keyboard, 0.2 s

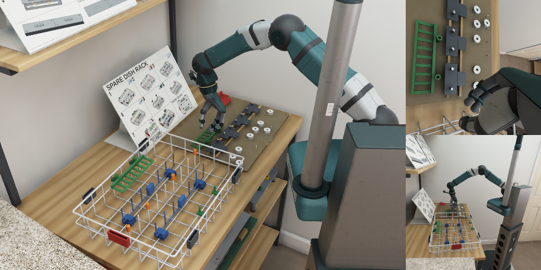R 15 856 1238, -40 85 -34, 87 46 14, 18, tips 15 31 124, 23 63 125, 7 63 125. Base. Camera 998, 0 58 81, 100 0 0

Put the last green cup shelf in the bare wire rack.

> x1 B 36 1 4.9
